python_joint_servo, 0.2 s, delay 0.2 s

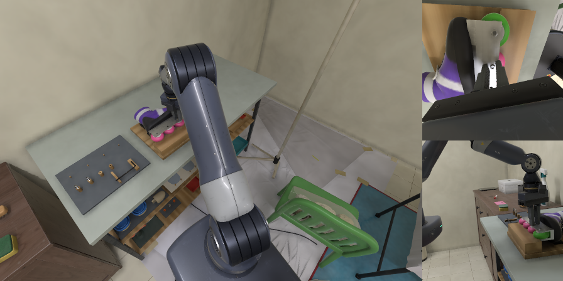R joints 11 54 62 1 63 45, 610 -90 99, 1 -1 -100, -84 -55 0, 15. Torso joints 511. Base. Camera -5 143 720, 52 -36 -78, -55 -83 1
arm.servo_j([0.197, 0.951, 1.085, 0.012, 1.107, 0.790])
arm.gripper.move(0.015)
torso.move(0.511)
base.move(0.000, 0.000, 0.000)

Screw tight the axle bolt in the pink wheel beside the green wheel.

arm.servo_j([0.200, 0.951, 1.084, 0.019, 1.108, -0.121])
